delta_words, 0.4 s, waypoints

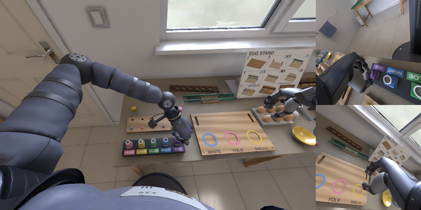R 436 363 251, 0 100 0, 16 0 99, 29, tips 15 25 124, 23 69 125, 6 69 125, -10 40 66, -22 39 59. L 101 544 207, 0 100 -1, -75 1 66, 0, tips 17 -37 104, 20 -54 105, 6 -44 74, -10 -41 66, -21 -39 59. Base. Head 9 53. Camera 1396, 0 79 61, 100 0 0

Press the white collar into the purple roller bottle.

R right 1 away 1 tipaway 0 close 1t500500500i500500500m500500500r500500500l500500500 L left 2 up 16 away 22 tipaway 0 open 21t501514503i497485503m500500500l500500500 B500500500
